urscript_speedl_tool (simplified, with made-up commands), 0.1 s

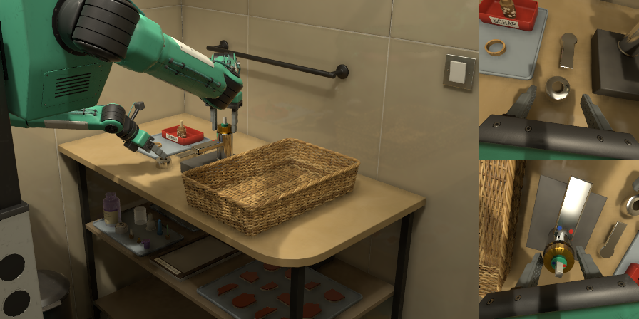R -49 622 1859, 0 100 0, -94 0 35, 57. L -278 711 1871, 53 71 47, 67 -1 -74, 76. Base. Camera 771, 0 37 93, 100 0 0

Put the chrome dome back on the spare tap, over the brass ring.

right: speedl(in_tool([0.000, 0.000, 0.000, 0.01, 0.00, -1.95]), a=5)
right: rq_move(123)
left: speedl(in_tool([0.000, 0.000, 0.000, 0.00, 0.00, 0.00]), a=5)
left: rq_move(79)
set_base([0.000, 0.000, 0.00])
